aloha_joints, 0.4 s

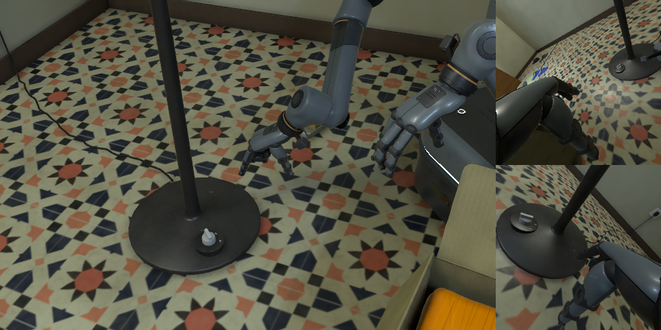R joints 37 54 -76 93 16 -64 106, 570 -267 107, -2 -2 -100, 84 -55 0, 71, tips 17 -13 122, 29 105 124, 6 44 75, -13 40 67. L joints 9 11 -40 139 -12 -111 38, 424 81 374, 0 0 -100, -100 0 0, 96, tips 17 13 122, 29 -106 123, 6 -107 125, -18 -107 121. Torso joints 54. Camera 937 753 1026, -23 -73 -64, -94 34 -6
[0.161, 0.191, -0.692, 2.423, -0.207, -1.936, 0.664, 1.00, 0.017, 0.013, 0.122, 0.029, -0.106, 0.123, 0.006, -0.107, 0.125, -0.018, -0.107, 0.121, 0.638, 0.937, -1.329, 1.617, 0.271, -1.123, 1.855, 0.74, 0.017, -0.013, 0.122, 0.029, 0.105, 0.124, 0.006, 0.044, 0.075, -0.013, 0.040, 0.067, 0.054]

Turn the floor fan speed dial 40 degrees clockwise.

[0.163, 0.189, -0.691, 2.424, -0.206, -1.938, 0.663, 1.00, 0.017, 0.013, 0.122, 0.029, -0.106, 0.123, 0.006, -0.107, 0.125, -0.018, -0.107, 0.121, 0.797, 0.695, -1.363, 1.330, 0.358, -1.029, 1.687, 0.74, 0.017, -0.012, 0.122, 0.028, 0.105, 0.124, 0.006, 0.044, 0.075, -0.013, 0.040, 0.067, 0.053]
